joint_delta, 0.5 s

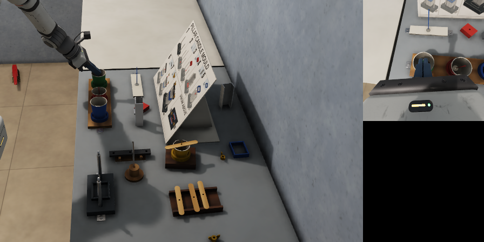R joints -66 50 97 -80 32 -57, 429 553 876, 63 15 -76, 24 -97 0, 1. Torso joints 534. Base. Camera 580 -945 1821, 10 78 -62, 99 -8 6

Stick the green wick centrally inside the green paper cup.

R500499500503500497499 B500500500
